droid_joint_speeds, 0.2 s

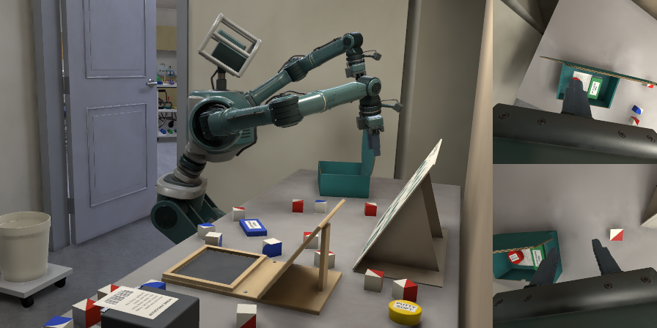R joints 106 40 -90 77 -77 87 -150, 570 -208 958, 18 21 -96, 15 -97 -18, 55. L joints 127 17 -98 59 110 -101 42, 554 123 1110, 23 0 -97, 1 -100 0, 0. Torso joints 244. Base. Camera 351 -1867 1218, -11 97 -19, 99 12 3

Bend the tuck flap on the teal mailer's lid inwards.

[-0.06, -0.07, 0.06, -0.24, 0.03, -0.08, -0.21, 0.50, -0.15, -0.56, 0.02, -0.79, -0.10, -0.03, -0.23, 1.00, 0.000, 0.000, 0.000, 0.00]
